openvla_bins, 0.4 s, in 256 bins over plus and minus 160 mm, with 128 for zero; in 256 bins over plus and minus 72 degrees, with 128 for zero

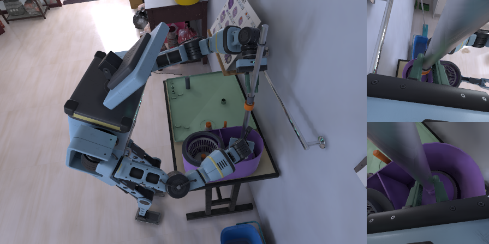R 297 98 1251, 26 -9 96, 95 19 -23, 24. L 275 -128 984, 7 99 9, -100 6 3, 20. Base. Camera 1959, -7 -63 -77

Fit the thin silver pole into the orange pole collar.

128 128 128 128 128 128 2 129 129 128 130 144 147 0 128 128 128
